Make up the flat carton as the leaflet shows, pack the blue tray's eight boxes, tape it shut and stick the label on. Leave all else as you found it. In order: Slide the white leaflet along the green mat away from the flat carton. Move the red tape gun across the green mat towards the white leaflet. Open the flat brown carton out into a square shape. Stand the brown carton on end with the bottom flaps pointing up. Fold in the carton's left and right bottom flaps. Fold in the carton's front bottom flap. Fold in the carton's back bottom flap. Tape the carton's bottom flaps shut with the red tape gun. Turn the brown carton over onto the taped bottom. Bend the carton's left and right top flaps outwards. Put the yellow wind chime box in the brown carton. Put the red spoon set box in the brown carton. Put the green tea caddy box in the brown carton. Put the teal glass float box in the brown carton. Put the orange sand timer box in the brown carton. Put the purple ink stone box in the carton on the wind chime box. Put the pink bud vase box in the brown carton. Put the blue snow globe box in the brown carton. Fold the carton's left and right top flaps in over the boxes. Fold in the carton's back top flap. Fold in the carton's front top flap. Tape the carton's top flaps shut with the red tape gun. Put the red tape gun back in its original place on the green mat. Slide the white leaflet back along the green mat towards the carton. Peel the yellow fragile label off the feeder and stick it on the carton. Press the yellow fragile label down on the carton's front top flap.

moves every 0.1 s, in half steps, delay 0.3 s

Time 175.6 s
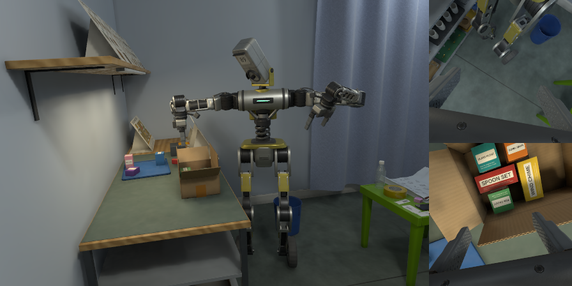C513 R448586610499600500507500400089e440545682 L622574606476587544587500549110e686544631

R404524554501510516500
R407534553502510514500
R410540553502510514500
R410544553502510514500
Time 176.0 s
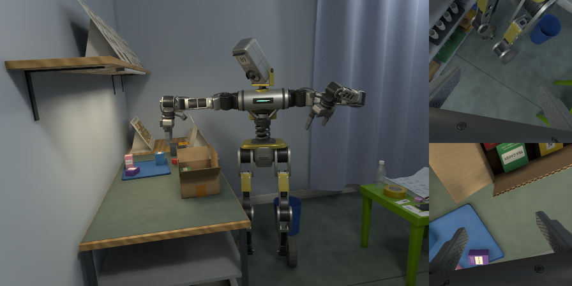C513 R428588622489599500500500400098e440542694 L622574606476587544587500549110e686544631

R411544551501508516500
R408544552501508516500
R410544553501510516500
R410544553502510514500
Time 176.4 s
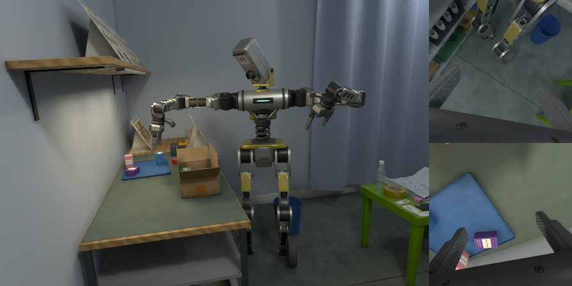C513 R408597633479598502493501400098e441540701 L622574606476587544587500549110e686544631

R411544551502510514500
R411544551501508516500
R411544551501508516500
R416542548501508513500
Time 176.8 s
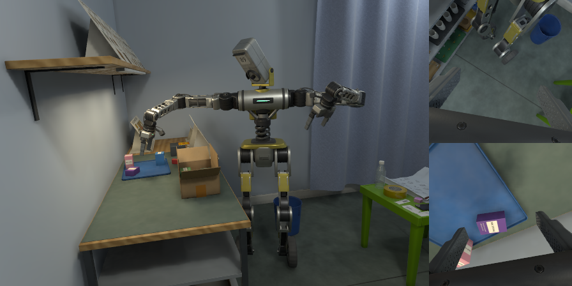C513 R388606644469595505486501401098e441540702 L622574606476587544587500549110e686544631

R449526530501506508500
R481510509
hold
R502500497
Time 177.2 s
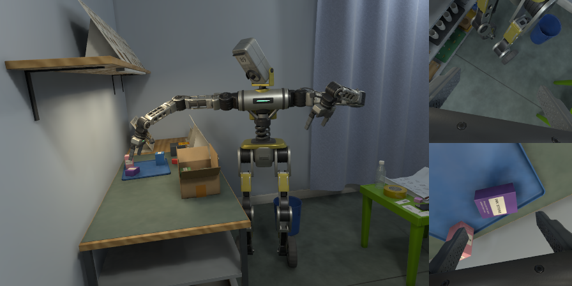C513 R370615654461592508480500402098e440543698 L622574606476587544587500549110e686544631

R502504497
R501526498
R500550500
R500560500500502500500
